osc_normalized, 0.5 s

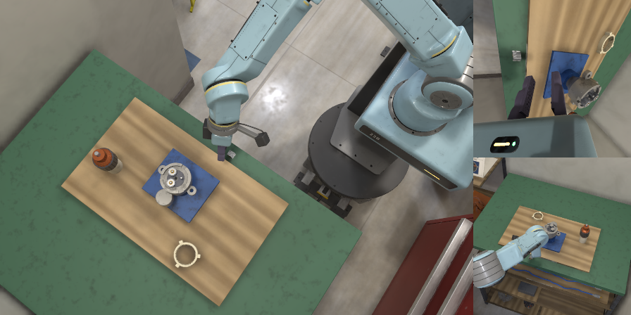R 501 -333 102, 43 24 -87, 76 42 49, 28. Base. Camera 660 -175 975, -19 -14 -97, -59 81 0

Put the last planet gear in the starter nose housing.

[-0.099, 0.041, -0.122, -0.298, 0.023, 0.485, 0.21, 0.000, 0.000, 0.000]
